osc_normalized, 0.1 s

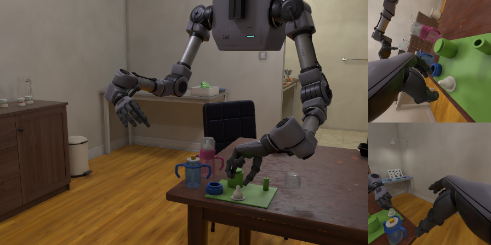R 559 -88 233, -17 72 -68, 76 53 37, 96, tips 15 -12 123, 26 105 124, 5 106 125, -16 106 122, -40 102 103. L 468 250 77, 46 -19 -87, 21 97 -10, 47, tips 15 -16 124, 23 -78 125, 5 -78 125, -11 -40 66, -27 -38 59. Base. Camera 1422 814 475, -75 -63 -19, -64 77 0

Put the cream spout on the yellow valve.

[0.000, 0.000, 0.000, 0.000, 0.000, 0.000, -1.00, 0.000, 0.000, 0.000, 0.000, 0.000, 0.000, 0.000, 0.000, 0.000, 0.000, 0.000, 0.000, 0.000, 0.000, 0.000, 0.000, 0.003, -0.041, 0.000, 0.000, 0.000, 0.03, 0.000, 0.000, 0.000, 0.000, 0.000, 0.000, 0.000, 0.000, 0.000, 0.000, 0.000, 0.000, 0.000, 0.000, 0.000, 0.000, 0.000, 0.000]
